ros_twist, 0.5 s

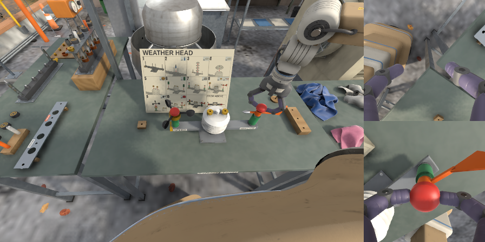R 322 -458 158, -1 1 -100, -87 -50 0, 30, tips 0 -23 129, 0 23 128. L 322 407 253, 0 0 -100, 94 34 0, 56, tips 0 37 146, 0 -36 146. Base. Camera 84 -28 598, 55 -22 -81, -37 -93 0

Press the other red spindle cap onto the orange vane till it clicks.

right_twist: {linear: {x: 0.000, y: 0.000, z: -0.030}, angular: {x: 0.00, y: 0.00, z: 0.00}}
right_gripper: {position: 0.015}
right_thumb: {thumb_x: 0.000, thumb_y: 0.000, thumb_z: 0.000}
right_index: {index_x: 0.000, index_y: 0.000, index_z: 0.000}
left_twist: {linear: {x: -0.001, y: 0.000, z: 0.000}, angular: {x: 0.00, y: 0.00, z: 0.00}}
left_gripper: {position: 0.057}
left_thumb: {thumb_x: 0.000, thumb_y: 0.000, thumb_z: 0.000}
left_index: {index_x: 0.000, index_y: 0.000, index_z: 0.000}
cmd_vel: {linear: {x: 0.000, y: 0.000}, angular: {z: 0.000}}
